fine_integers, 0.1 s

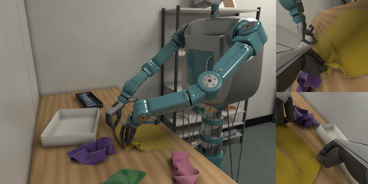R 571 -112 29, 0 0 -100, 100 3 0, 0, tips 16 45 122, 23 54 125, 4 53 123. L 571 80 27, 21 0 -98, -9 100 -2, 0, tips 17 -42 123, 20 -55 125, 3 -53 124. Base. Camera 849 914 532, -36 -89 -29, -92 38 -2
57089,-11182,2894,-21905,-22513,98,0,1559,4524,12170,2300,5438,12478,426,5309,12342,57081,7989,2745,-1376,29321,-210,0,1661,-4184,12287,2026,-5548,12505,343,-5341,12392,0,0,0

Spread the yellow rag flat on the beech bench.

57844,-11174,2102,-22187,-22217,87,0,1796,6235,11296,2007,3910,11782,491,4913,12114,57840,8000,1646,-1267,29303,-118,0,1821,-6259,11335,1944,-4000,11852,451,-4828,12105,4,-20,0
